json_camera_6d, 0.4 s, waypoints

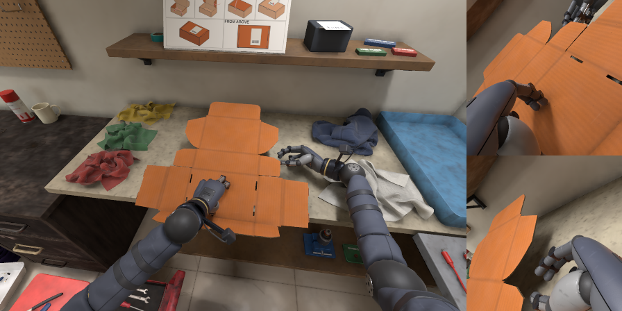R 177 11 728, -97 17 17, 0 -70 72, 22, tips 15 28 124, 23 65 126, 6 65 125, -10 40 66, -21 39 60. L -45 139 648, 6 37 93, -39 86 -32, 77, tips 15 -1 124, 24 -92 125, 6 -93 125, -10 -41 66, -22 -39 59. Base. Head 8 44. Camera 1394, 0 -72 -69
{"right": {"position": [0.177, 0.011, 0.728], "rotation": [-0.240, -0.697, -0.676, -0.001, -0.696, 0.718], "gripper": 0.022, "thumb": [0.015, 0.028, 0.124], "index": [0.023, 0.065, 0.126], "middle": [0.006, 0.065, 0.125], "ring": [-0.010, 0.040, 0.066], "little": [-0.021, 0.039, 0.060]}, "left": {"position": [-0.045, 0.139, 0.648], "rotation": [0.921, 0.338, -0.195, -0.386, 0.864, -0.323], "gripper": 0.077, "thumb": [0.015, -0.001, 0.124], "index": [0.024, -0.092, 0.125], "middle": [0.006, -0.093, 0.125], "ring": [-0.010, -0.041, 0.066], "little": [-0.022, -0.039, 0.059]}, "base": [0.000, 0.000, 0.000], "head": [0.141, 0.767]}

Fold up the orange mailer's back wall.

{"right": {"position": [0.113, 0.004, 0.738], "rotation": [-0.243, -0.699, -0.673, 0.000, -0.694, 0.720], "gripper": 0.022, "thumb": [0.015, 0.028, 0.124], "index": [0.023, 0.065, 0.126], "middle": [0.006, 0.066, 0.125], "ring": [-0.010, 0.040, 0.066], "little": [-0.021, 0.039, 0.060]}, "left": {"position": [-0.046, 0.144, 0.657], "rotation": [0.920, 0.340, -0.194, -0.386, 0.867, -0.314], "gripper": 0.075, "thumb": [0.015, -0.003, 0.125], "index": [0.024, -0.092, 0.125], "middle": [0.006, -0.094, 0.126], "ring": [-0.010, -0.041, 0.066], "little": [-0.021, -0.040, 0.059]}, "base": [0.000, 0.000, 0.000], "head": [0.140, 0.767]}
